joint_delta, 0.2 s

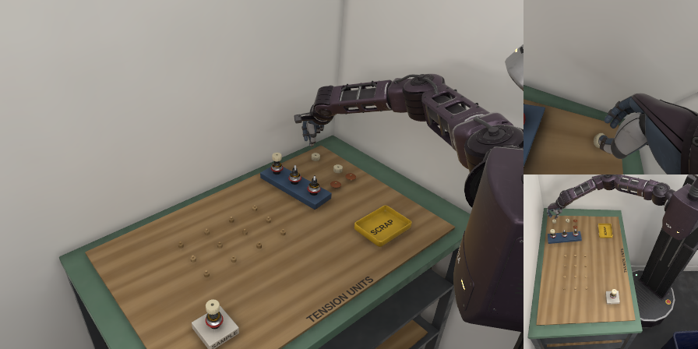R joints 68 76 -88 58 61 -49 65, 444 -647 88, 0 0 -100, 41 -91 0, 21, tips 13 25 103, 20 58 104, 5 58 104, -8 34 54, -18 33 49. Torso joints 728. Base. Camera 292 563 837, 20 -79 -58, -97 -23 -2

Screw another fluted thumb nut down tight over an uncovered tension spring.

R455496497440557580427513t500491502i500504501m500504501r500500501l500500501 B500500500
